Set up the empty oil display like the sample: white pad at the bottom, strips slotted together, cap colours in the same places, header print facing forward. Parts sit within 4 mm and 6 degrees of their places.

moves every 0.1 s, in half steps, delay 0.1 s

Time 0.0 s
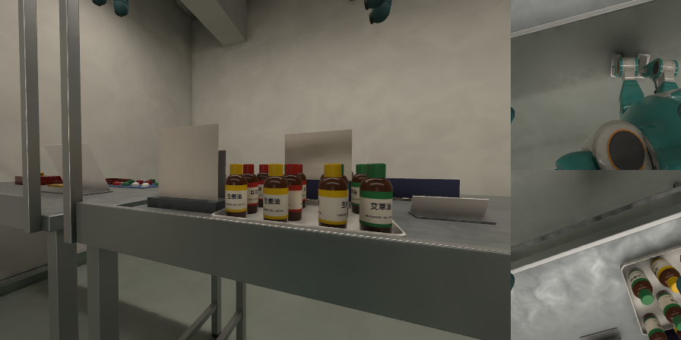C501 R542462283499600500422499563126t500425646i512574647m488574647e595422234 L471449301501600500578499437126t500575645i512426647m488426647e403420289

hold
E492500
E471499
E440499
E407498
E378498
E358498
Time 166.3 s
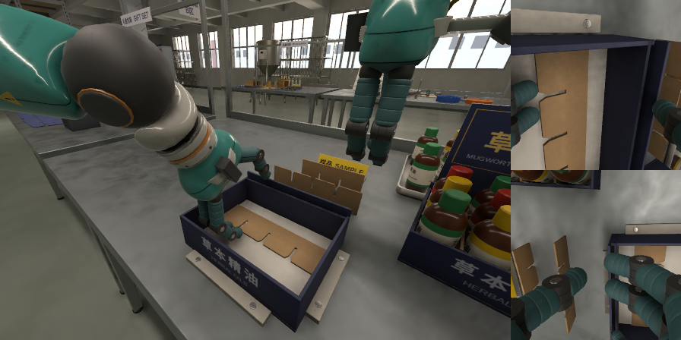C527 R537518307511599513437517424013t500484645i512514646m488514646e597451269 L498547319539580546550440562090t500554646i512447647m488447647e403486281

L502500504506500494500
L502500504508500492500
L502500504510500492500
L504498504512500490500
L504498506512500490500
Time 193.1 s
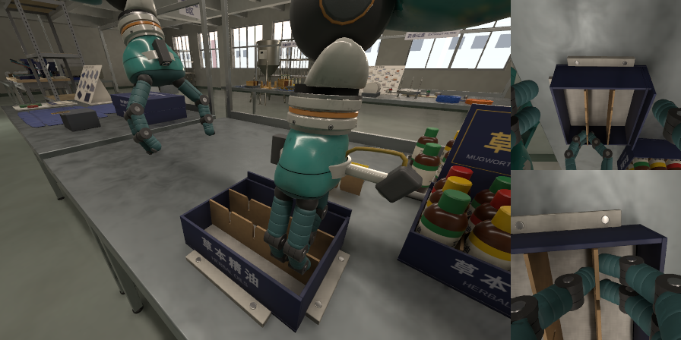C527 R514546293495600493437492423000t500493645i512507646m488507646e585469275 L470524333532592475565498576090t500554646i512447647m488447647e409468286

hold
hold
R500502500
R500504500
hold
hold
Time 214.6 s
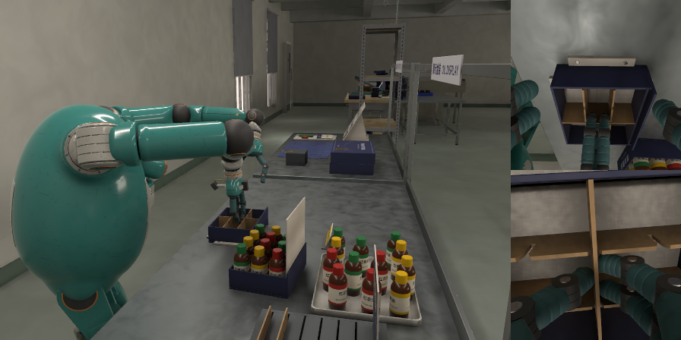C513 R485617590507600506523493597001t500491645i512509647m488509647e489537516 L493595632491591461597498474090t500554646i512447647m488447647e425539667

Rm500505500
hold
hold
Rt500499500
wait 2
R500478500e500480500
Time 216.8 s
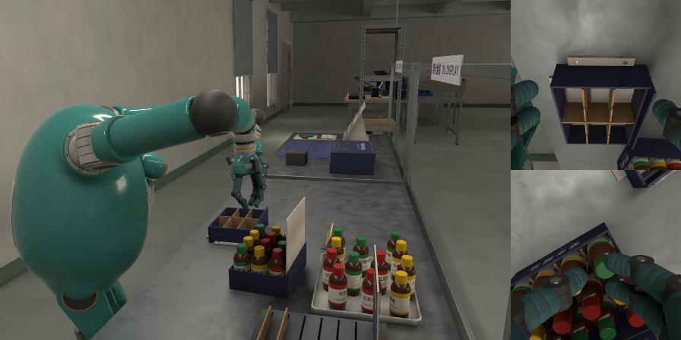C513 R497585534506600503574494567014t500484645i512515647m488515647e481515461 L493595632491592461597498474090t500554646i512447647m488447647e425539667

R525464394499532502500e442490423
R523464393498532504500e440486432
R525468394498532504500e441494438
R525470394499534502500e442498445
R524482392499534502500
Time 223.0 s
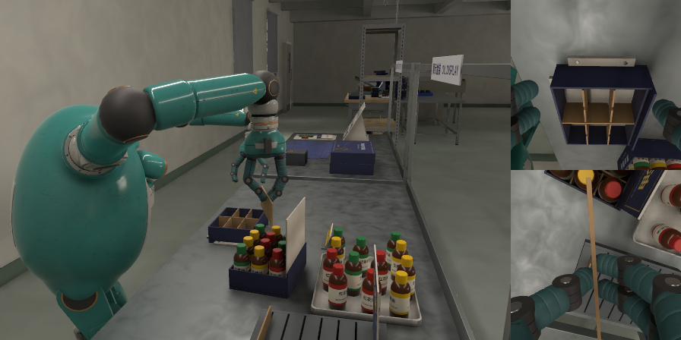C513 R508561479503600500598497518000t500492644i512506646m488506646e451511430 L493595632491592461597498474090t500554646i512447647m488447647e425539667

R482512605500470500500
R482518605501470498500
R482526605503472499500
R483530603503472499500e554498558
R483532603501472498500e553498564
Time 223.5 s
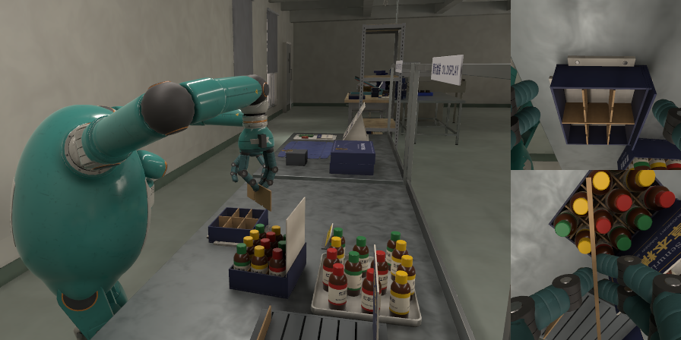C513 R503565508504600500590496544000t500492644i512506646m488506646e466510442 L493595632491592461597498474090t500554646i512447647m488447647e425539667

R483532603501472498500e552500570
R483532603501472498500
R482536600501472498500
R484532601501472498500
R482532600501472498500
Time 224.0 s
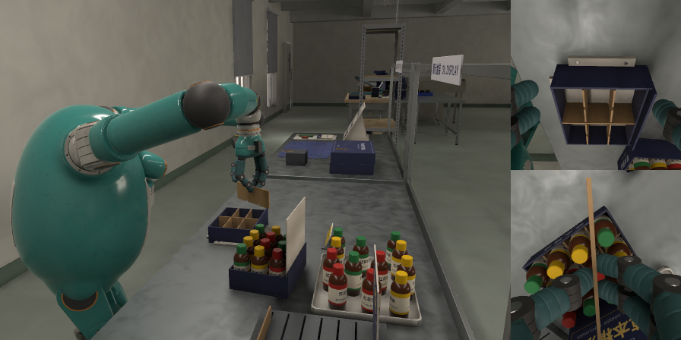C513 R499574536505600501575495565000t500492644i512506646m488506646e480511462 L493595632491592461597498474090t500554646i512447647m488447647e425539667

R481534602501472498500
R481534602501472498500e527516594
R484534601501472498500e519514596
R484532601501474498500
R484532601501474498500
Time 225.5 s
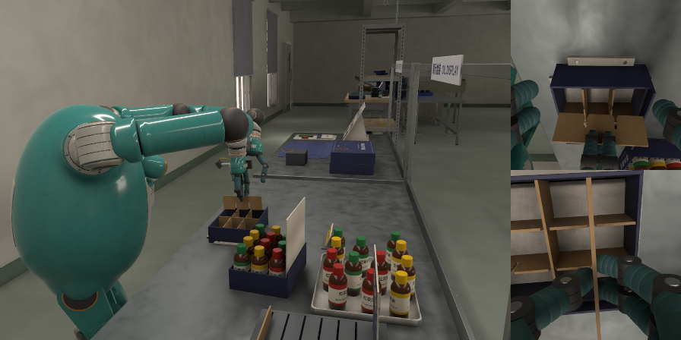C513 R488602601506600506523493597000t500492644i512506646m488506646e486530525 L493595632491592461597498474090t500554646i512447647m488447647e425539667

hold
R500506500498500499500
R499512502
R498514504497502501500
R498512504
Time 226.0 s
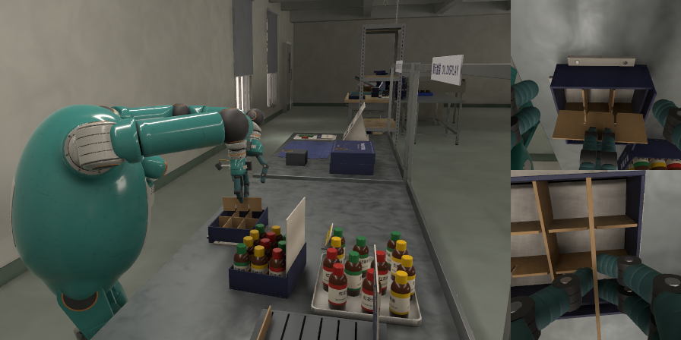C513 R488603602507600505523494597000t500492644i512506646m488506646e486531526 L493595632491592461597498474090t500554646i512447647m488447647e425539667

R496508503
R497506501
R498506499501500503500
R501510498502500505500
R504512500501500507500
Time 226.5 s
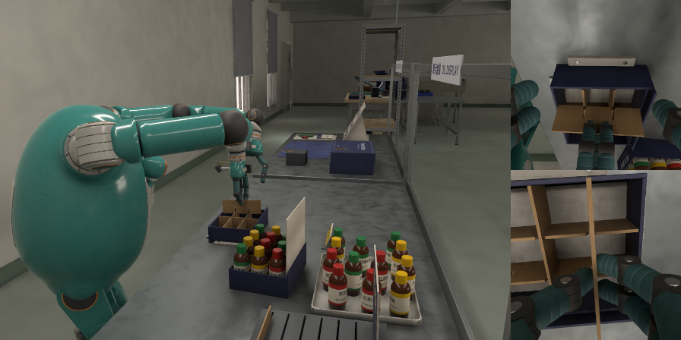C513 R487606602506600504524495597000t500492644i512506646m488506646e486532527 L493595632491592461597498474090t500554646i512447647m488447647e425539667

R504514500
R500516500501500503500
R500520500
R501522498
R500522500
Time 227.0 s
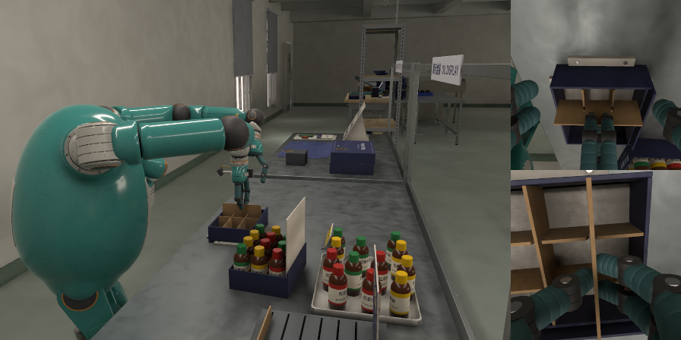C513 R488610602502600505524495597000t500492644i512506646m488506646e486536526 L493595632491592461597498474090t500554646i512447647m488447647e425539667

R500522500
R500524500
R500524500
R500522500
R500514500
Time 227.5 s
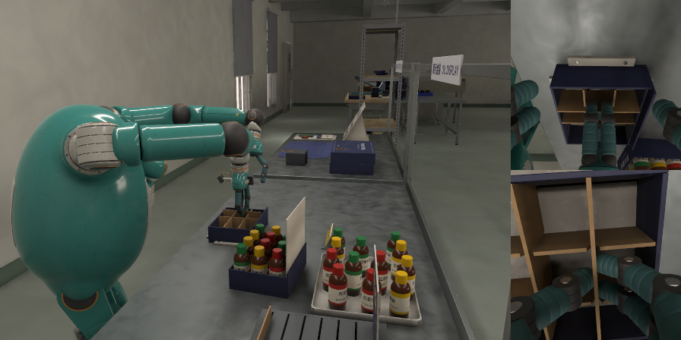C513 R488616602502600505524495597000t500492644i512506646m488506646e486540527 L493595632491592461597498474090t500554646i512447647m488447647e425539667

hold
hold
hold
Rt500514493i500488495m500488495
Rt500505498i500496498m500496498
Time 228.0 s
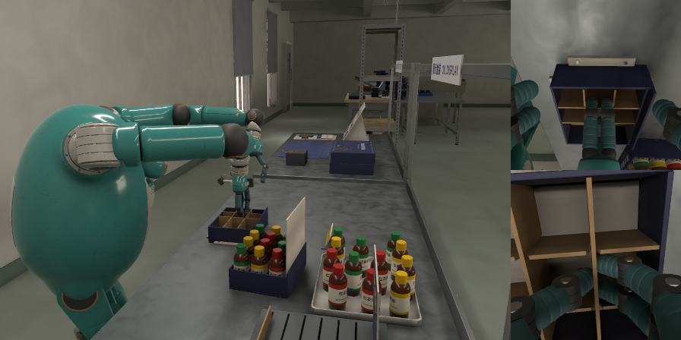C513 R488617602502600505524494597000t500492644i512506646m488506646e486541527 L493595632491592461597498474090t500554646i512447647m488447647e425539667

Rt500499500i500501500m500501500
Rt500498500i500502500m500502500
Rt500497500i500503500m500503500
Rt500496500i500504500m500504500
Rt500494500i500506500m500506500
Rt500496500
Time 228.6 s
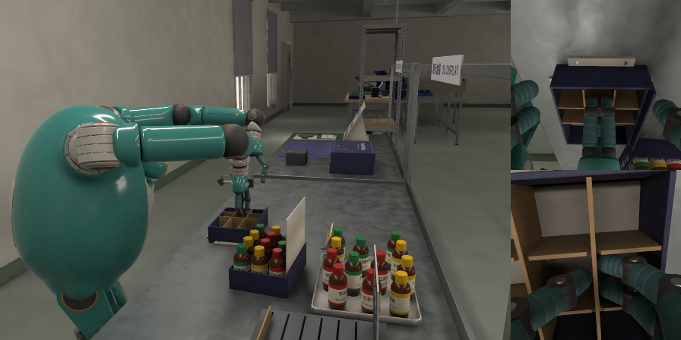C513 R488618602502600505524494597006t500487645i512510646m488510646e486541527 L493595632491591461597498474090t500554646i512447647m488447647e425539667

hold
Ri500502500
Rt500500501
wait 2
R500478500
R500456500e504468497
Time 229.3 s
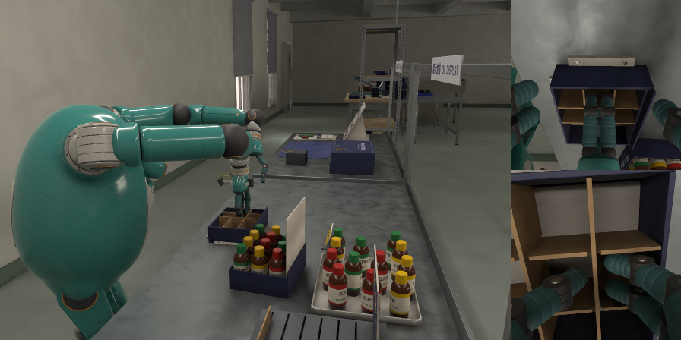C513 R488618602502600505524495597013t500484646i512515646m488514646e486541527 L493595632491592461597498474090t500554646i512447647m488447647e425539667

R502438496
R503436486499504502500
R508444453499514502500
R512460417499524502500
R515466396499530502500e522464401
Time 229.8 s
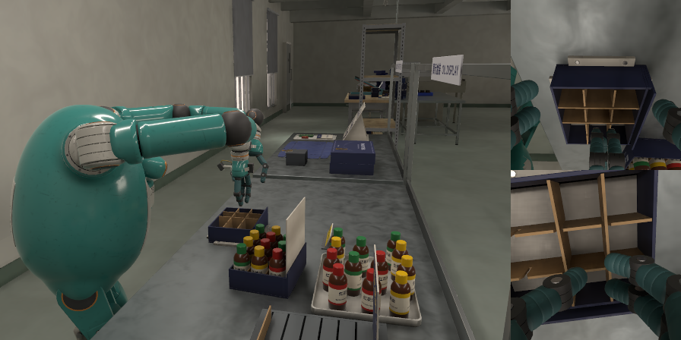C513 R489603595502600505531495595013t500484646i512515646m488515646e488532521 L493595632491591461597498474090t500554646i512447647m488447647e425539667

R515470393499530502500e515464398
R514470395499530502500
R514472395499530502500
R516470394499530502500
R516470394499530502500
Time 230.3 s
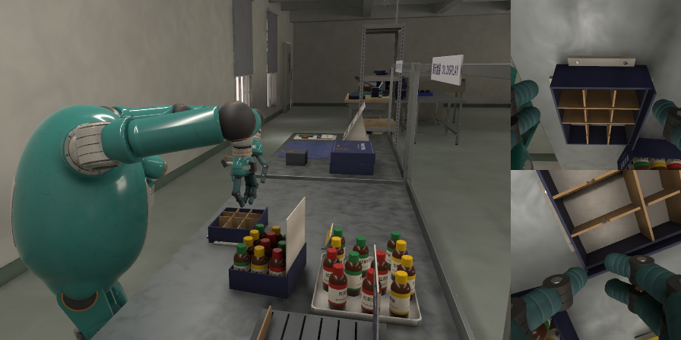C513 R493594567503600505556495583013t500484646i512515646m488515646e491523494 L493595632491591461597498474090t500554646i512447647m488447647e425539667

R515470393496532503500e477472402 L500500500
R515470393496532503500e471472405
R515470396497530501500e464476402
R514472395499530502500e457482405
R516470394499530502500
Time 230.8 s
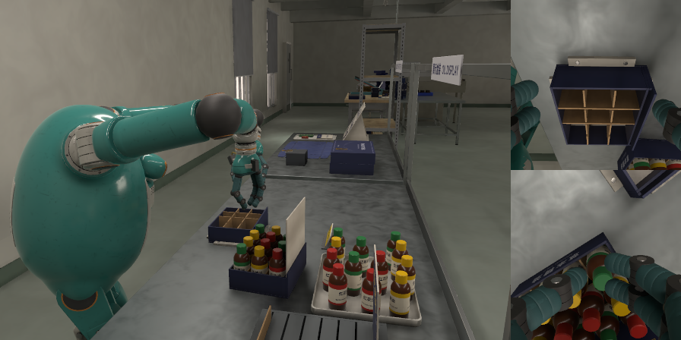C513 R496586538502600503577496564013t500484646i512515646m488515646e484517466 L493595632491591461597498474090t500554646i512447647m488447647e425539667

R516470394497530501500
R515470396497530501500
R515470396499532502500
R515472393499530502500
R515472393497530501500
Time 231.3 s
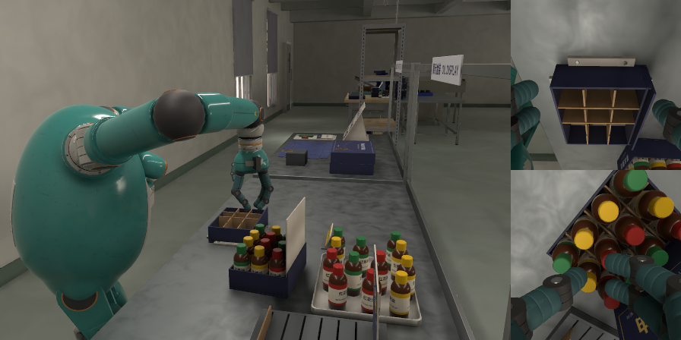C513 R500578510502600502592497539013t500484646i512515646m488515646e469514443 L493595632491591461597498474090t500554646i512447647m488447647e425539667

R515474392497532501500
R516480394497532501500
R516496394499530502500
R515514396499530502500
R513540402497528501500
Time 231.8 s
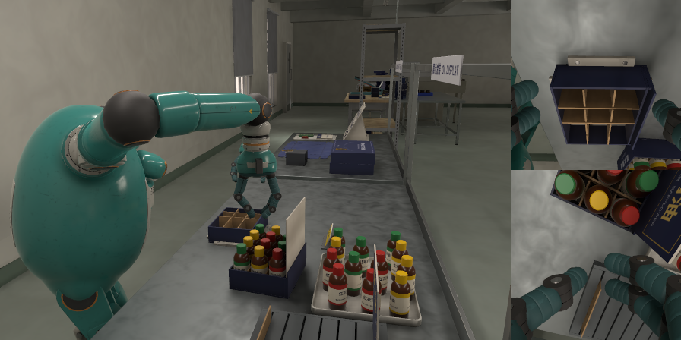C513 R504574481501600501599499512013t500484646i512515646m488515646e451513429 L493595632491591461597498474090t500554646i512447647m488447647e425539667

R510560411497524501500
R510570416499524502500
R512570417500524500500
R510568420498522499500
R509562427498520499500
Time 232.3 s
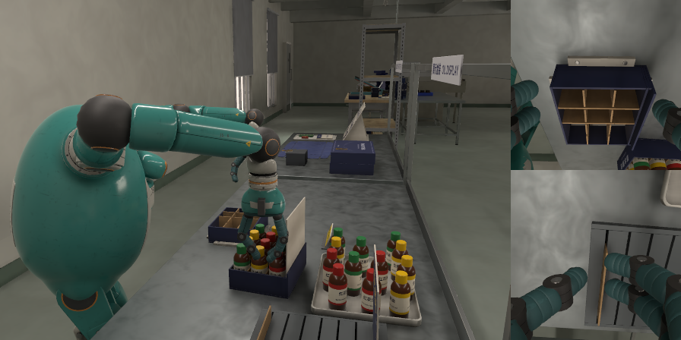C513 R506590457500600500599500488013t500484646i512515646m488515646e442515424 L493595632491591461597498474090t500554646i512447647m488447647e425539667

R509550442500518500500
R505536458500512500500
R503518477498506499500
hold
R500500500
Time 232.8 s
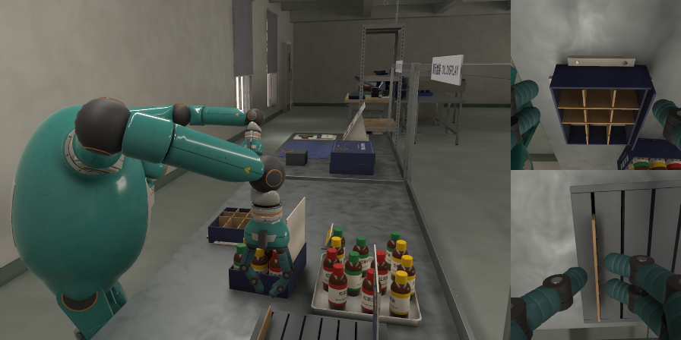C513 R508600445500600500597500476013t500484646i512515646m488515646e442516424 L493595632491592461597498474090t500554646i512447647m488447647e425539667

hold
hold
hold
R499500502
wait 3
R496514489
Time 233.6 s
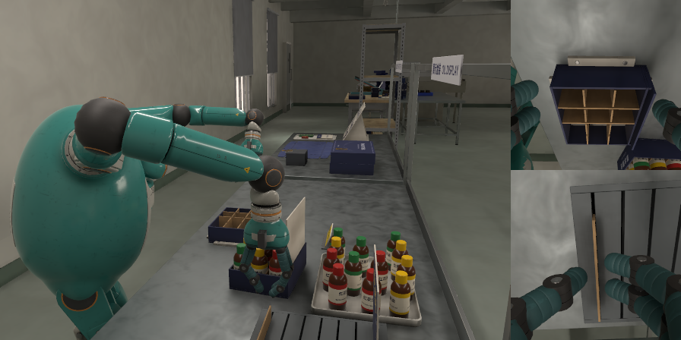C513 R508600445500600499597500477013t500484646i512515646m488515646e442516424 L493595632491592461597498474090t500554646i512447647m488447647e425539667

R494530477
R492542467
R493546465502500501500
R492544471
R494538481
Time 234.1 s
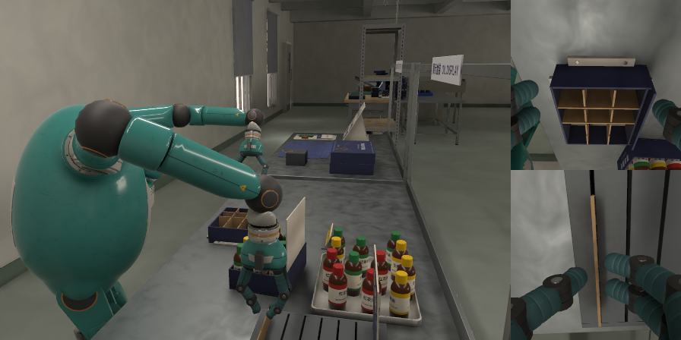C513 R506610439500600500597500476013t500484646i512515646m488515646e442517423 L493595632491592461597498474090t500554646i512447647m488447647e425539667

R498534490
R499530497
R500518500
R500506500
hold
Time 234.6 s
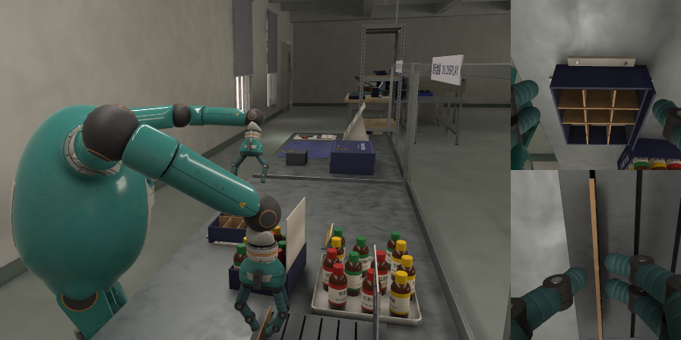C513 R506617437500600500597500476013t500484646i512515646m488515646e444518424 L493595632491592461597498474090t500554646i512447647m488447647e425539667

Rt500505500i500496500m500496500
Ri500495500m500495500
Rt500506500
Rt500506500i500495500m500495500
R500500500t500506500i500495500m500495500
Ri500495500m500495500
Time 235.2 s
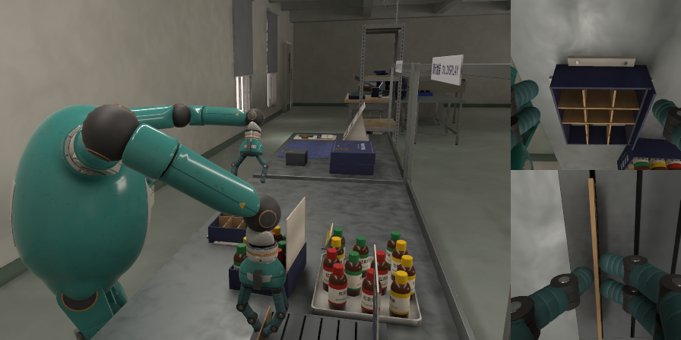C513 R506617437500600500597500476002t500491646i512510647m488510647e444518424 L493595632491592461597498474090t500554646i512447647m488447647e425539667

Rt500505498i500497499m500497499
Rt500512493i500491495m500491495
Rt500520488i500486492m500486492
Rt500521488i500484492m500484492
R500496500m500484492
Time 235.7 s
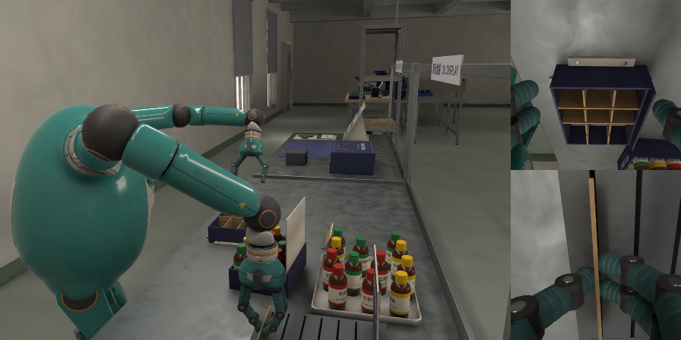C513 R506617437500600500597500476000t500493645i512508646m488508646e444518424 L493595632491592461597498474090t500554646i512447647m488447647e425539667

R500480500
R502462501
R499450506500498500500
R497444516500496500500
R493440541500488500500
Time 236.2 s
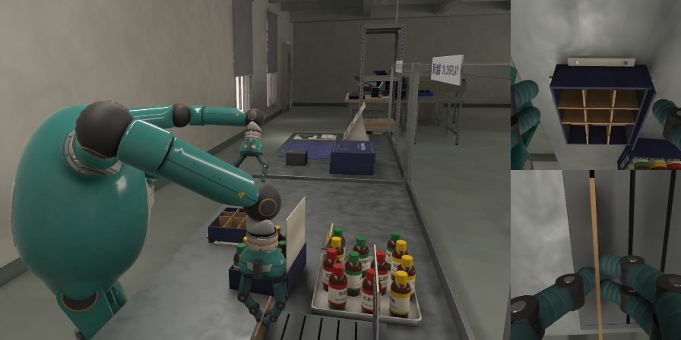C513 R506610437500600500597500477000t500494645i512508646m488508646e441517423 L493595632491592461597498474090t500554646i512447647m488447647e425539667

R490438566500478500500
R486436582498474499500
R486434587499472497500
R486434587501472498500
R485438589500472500500
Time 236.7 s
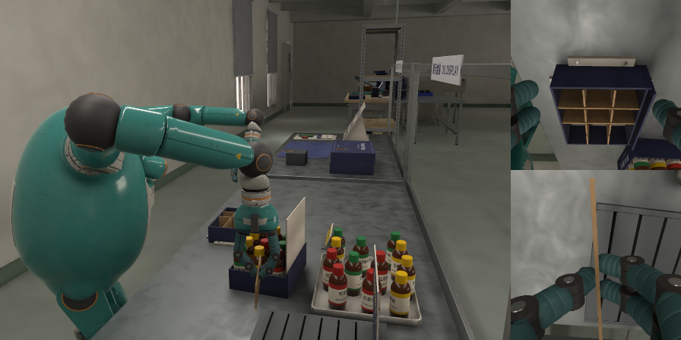C513 R503593455502600499600498496000t500494645i512508646m488508646e438514423 L493595632491591461597498474090t500554646i512447647m488447647e425539667

R484452595500470500500
R484470601501468498500
R482488605501466498500
R482498609501466498500e557498533
R480502608503466499500
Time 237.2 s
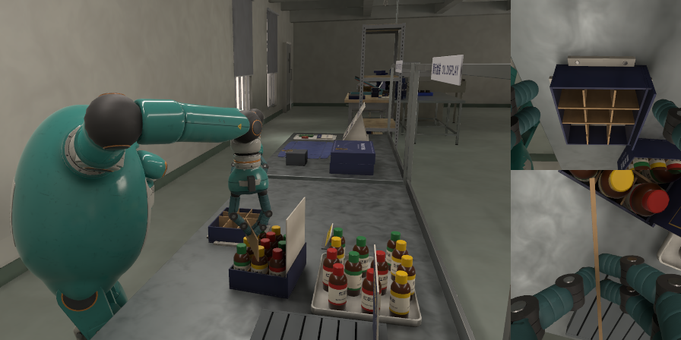C513 R499582480503600500597497525000t500494645i512508646m488508646e447514426 L493595632491592461597498474090t500554646i512447647m488447647e425539667

R482500609501466498500
R480510608500466500500
R482506609501464498500
R480504608501464498500e569496572
R480504608501466498500
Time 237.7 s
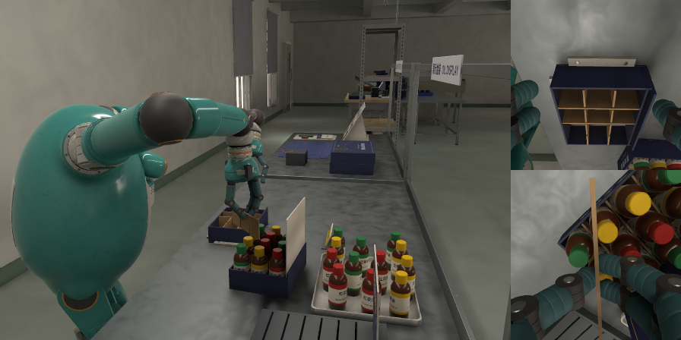C513 R494583510505600501584496554000t500494645i512508646m488508646e466515440 L493595632491592461597498474090t500554646i512447647m488447647e425539667

R480504608501466498500
R482502609501466498500
R480504608501466498500
R480506608501464498500
R481514607503466499500e536508600
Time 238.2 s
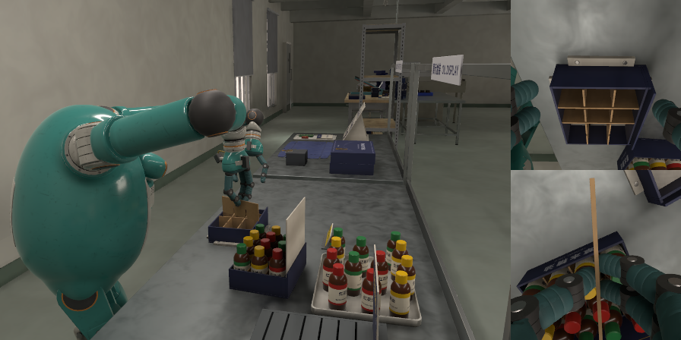C513 R489584539506600502563495578000t500494645i512508646m488508646e483515464 L493595632491592461597498474090t500554646i512447647m488447647e425539667

R482526605503466499500e528512601
R481534602502466496500
R482536600502468496500
R484540592501470498500
R485544580501474498500
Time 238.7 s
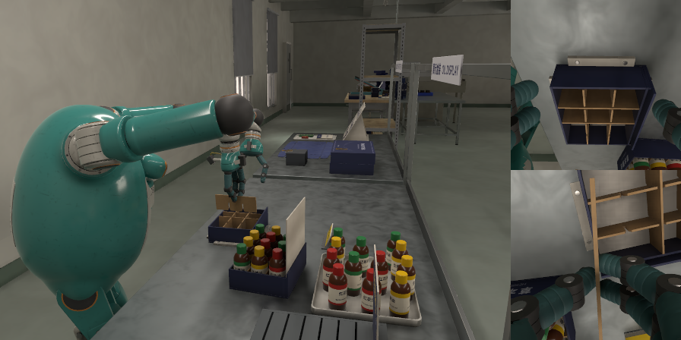C513 R484591567506600505535494593000t500494645i512508646m488508646e490520492 L493595632491592461597498474090t500554646i512447647m488447647e425539667

R490546547501484498500
R497544516
R499528502
hold
hold
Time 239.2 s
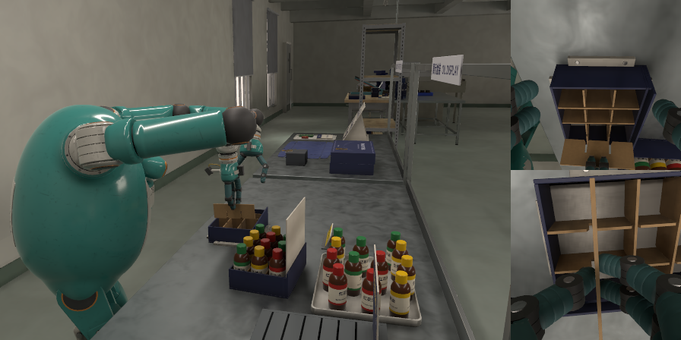C513 R482602579507600505523493597000t500494645i512508646m488508646e491528504 L493595632491592461597498474090t500554646i512447647m488447647e425539667

hold
hold
hold
R501500498
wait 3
R500506500497500501500
R500512500495500502500e499500511
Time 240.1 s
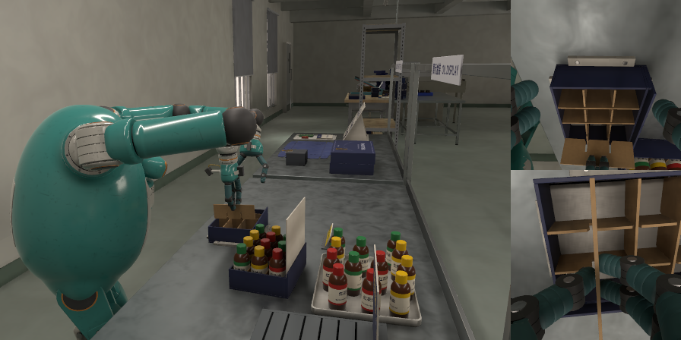C513 R482602578507600505523493597000t500494645i512508646m488508646e491528504 L493595632491592461597498474090t500554646i512447647m488447647e425539667

R500514500e499500511
R497510501497500501500
R497508501499500502500
R498508499
R500508500500500504500
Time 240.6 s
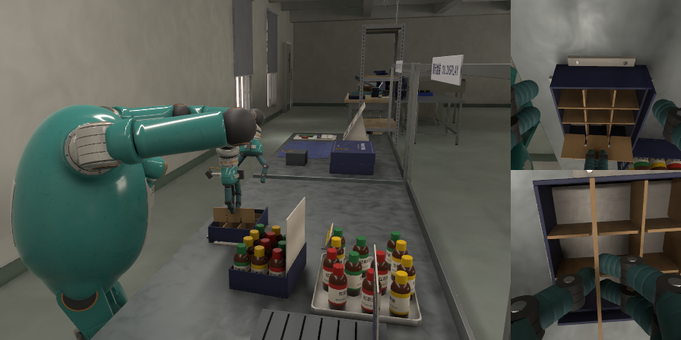C513 R482605578505600503523496597000t500494645i512508646m488508646e491528506 L493595632491592461597498474090t500554646i512447647m488447647e425539667

R503508499502500505500
R503510499502500505500
R503514499502500505500
R502518501
R502520501
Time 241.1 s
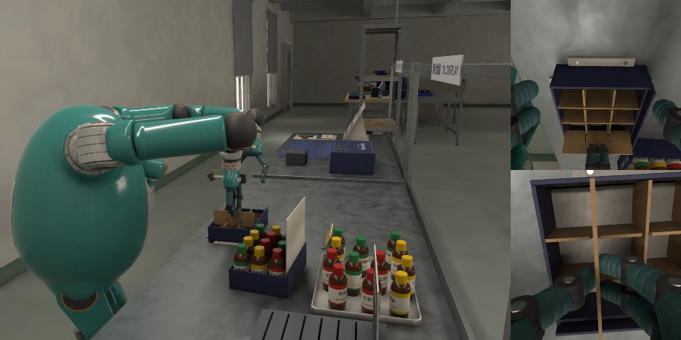C513 R482608578500600504524496597000t500494645i512508646m488508646e492531505 L493595632491592461597498474090t500554646i512447647m488447647e425539667

R500520500
R500522500
R500524500
R500524500
R498522499
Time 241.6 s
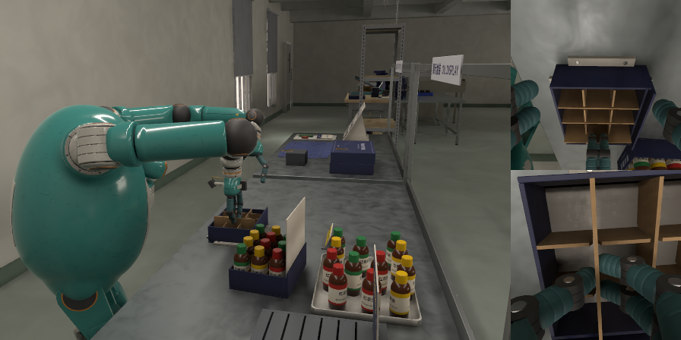C513 R483614578500600504524496597000t500494645i512508646m488508646e492535505 L493595632491592461597498474090t500554646i512447647m488447647e425539667

R498520499
R500514500
hold
hold
hold
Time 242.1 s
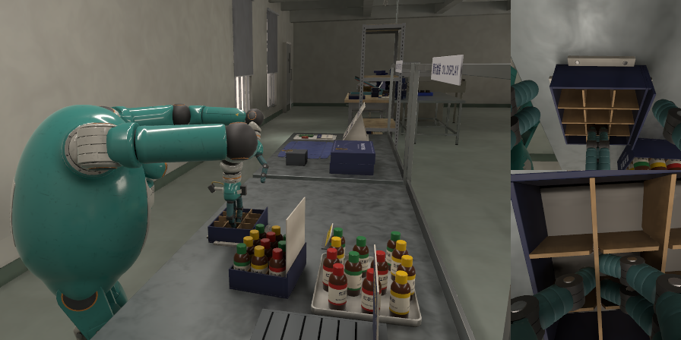C513 R483617578501600504523496597000t500494645i512508646m488508646e492537506 L493595632491592461597498474090t500554646i512447647m488447647e425539667

Rt500510495i500492496m500491496
Rt500499500i500499500m500499500
Rt500499500i500501500m500501500
Rt500498500i500503500m500503500
Rt500497500i500504500m500504500
Rt500493500i500506500m500506500
Rt500493500
Ri500502500m500502500
Rm500501500
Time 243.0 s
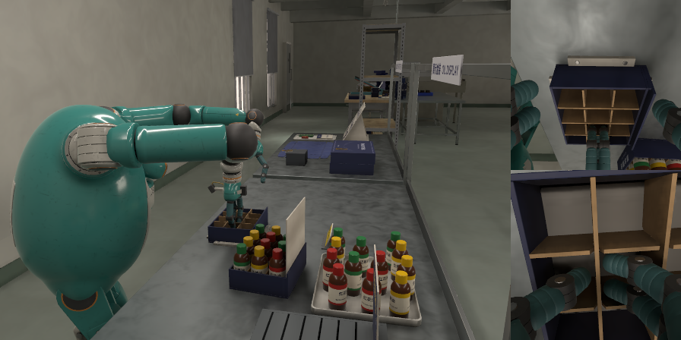C513 R483617578501600504524496597011t500486646i512514646m488514646e492537505 L493595632491591461597498474090t500554646i512447647m488447647e425539667

hold
hold
hold
R500480500 L480492513504496502500
R500458500t500496500i500505500m500504500 L459482529506490501500
R500442500t500491500i500510500m500509500 L439472543509484500500
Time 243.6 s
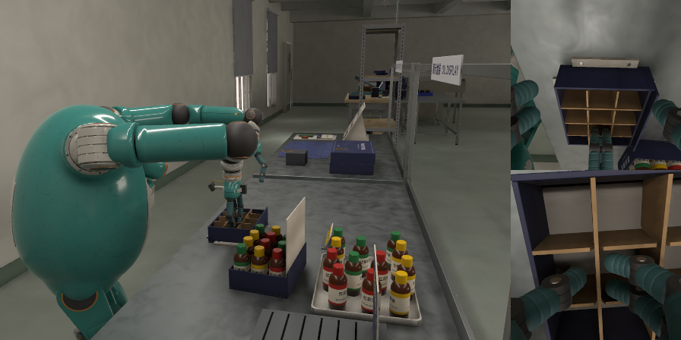C513 R483615578501600504524496597014t500484645i512515646m488515646e492537505 L491594634491592462597499476090t500554646i512447647m488447647e423538668

R499438493498500499500t500491500m500509500e497458492 L424470550511482501500
R507438468495506493500e497448474 L418466553512480504500
R514438440493512488500e497446456 L415464554512480504500
R518442422491516487500e495448442 L414464556512478504500
R519444416490516484500 L414464556513478502500
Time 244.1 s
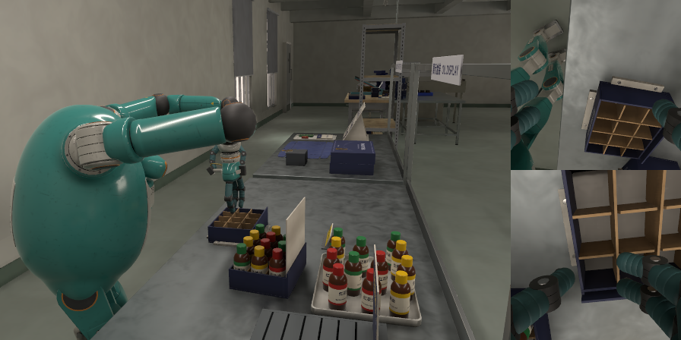C513 R484598569507600500529498596033t500474646i512524646m488524647e491525499 L470585648497596471600501494090t500554646i512447647m488447647e402530681

R519446416488516483500 L414462556513480502500
R519446416488518483500 L414464558512480504500
R519446416488518483500 L415464559512480504500
R519446416488516483500 L416464557512480504500
R519446416488516483500 L415464554513478504500
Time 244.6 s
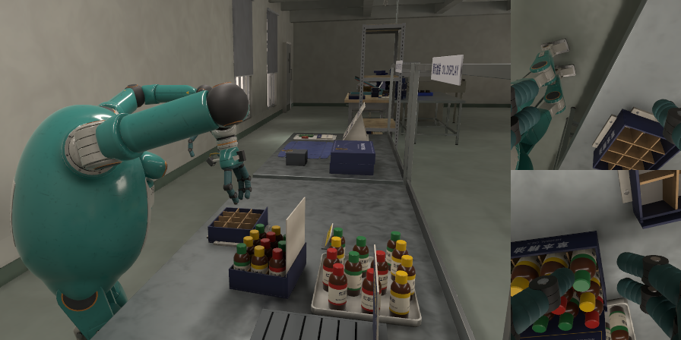C513 R490584546521597488543501590033t500474646i512525646m488525647e487513482 L448575664500598482599502514090t500554646i512447647m488447647e376520685

R519444416490516484500e469462440 L415462554514478503500
R519446416490516484500 L416462557513480502500
R519446416488518483500 L416464557512480504500
R519446416488518483500 L420466554512480504500
R521446417488516483500 L427470549512482504500
